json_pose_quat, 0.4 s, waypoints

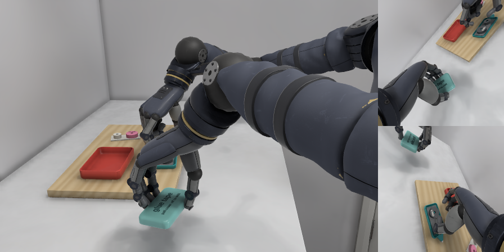R 560 -127 64, 1 0 -100, 73 68 0, 23, tips 16 20 106, 16 73 107, 6 43 74, -10 40 66, -22 39 60. L 533 124 79, -1 0 -100, -91 42 1, 44, tips 15 -18 124, 21 -77 125, 4 -77 125, -13 -77 122, -28 -72 109. Base. Camera 501 610 372, 0 -94 -34, -100 1 -3
{"right": {"position": [0.560, -0.127, 0.064], "rotation": [0.002, 0.399, 0.917, 0.002], "gripper": 0.023, "thumb": [0.016, 0.020, 0.106], "index": [0.016, 0.073, 0.107], "middle": [0.006, 0.043, 0.074], "ring": [-0.010, 0.040, 0.066], "little": [-0.022, 0.039, 0.060]}, "left": {"position": [0.533, 0.124, 0.079], "rotation": [0.003, 0.538, -0.843, -0.003], "gripper": 0.044, "thumb": [0.015, -0.018, 0.124], "index": [0.021, -0.077, 0.125], "middle": [0.004, -0.077, 0.125], "ring": [-0.013, -0.077, 0.122], "little": [-0.028, -0.072, 0.109]}, "base": [0.000, 0.000, 0.000]}

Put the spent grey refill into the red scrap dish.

{"right": {"position": [0.558, -0.127, 0.024], "rotation": [-0.002, 0.395, 0.919, 0.001], "gripper": 0.024, "index": [0.016, 0.074, 0.107], "middle": [0.006, 0.043, 0.075], "little": [-0.021, 0.039, 0.060]}, "left": {"gripper": 0.029, "thumb": [0.016, -0.050, 0.114], "index": [0.020, -0.059, 0.122], "middle": [0.004, -0.067, 0.123], "ring": [-0.012, -0.072, 0.121], "little": [-0.027, -0.072, 0.109]}}
